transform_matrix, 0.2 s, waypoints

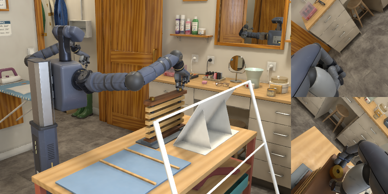R 524 -475 258, 0 -1 -100, 92 38 -1, 33, tips 15 23 124, 23 71 126, 7 70 125, -10 40 66, -21 39 60. L 422 430 274, 3 0 -100, -100 3 -3, 0, tips 21 -44 80, 17 -47 124, 6 -44 74, -10 -40 66, -22 -39 60. Base. Camera -773 -1714 687, 62 74 -26, 77 -64 0
right matrix: -0.381 0.925 -0.005 0.524 0.925 0.381 -0.007 -0.475 -0.004 -0.007 -1.000 0.258; gripper: 0.033; thumb: 0.015 0.023 0.124; index: 0.023 0.071 0.126; middle: 0.007 0.070 0.125; ring: -0.010 0.040 0.066; little: -0.021 0.039 0.060
left matrix: -0.026 -0.999 0.031 0.422 -1.000 0.025 -0.004 0.430 0.003 -0.031 -1.000 0.274; gripper: 0.000; thumb: 0.021 -0.044 0.080; index: 0.017 -0.047 0.124; middle: 0.006 -0.044 0.074; ring: -0.010 -0.040 0.066; little: -0.022 -0.039 0.060
base: 0.000 0.000 0.000

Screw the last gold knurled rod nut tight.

right matrix: -0.736 0.677 -0.002 0.525 0.677 0.736 0.001 -0.475 0.002 -0.001 -1.000 0.257; gripper: 0.028; thumb: 0.015 0.026 0.124; index: 0.023 0.065 0.125; middle: 0.007 0.066 0.125
left matrix: -0.026 -0.999 0.031 0.422 -1.000 0.026 -0.004 0.430 0.003 -0.031 -1.000 0.274; index: 0.017 -0.049 0.125; middle: 0.006 -0.043 0.075
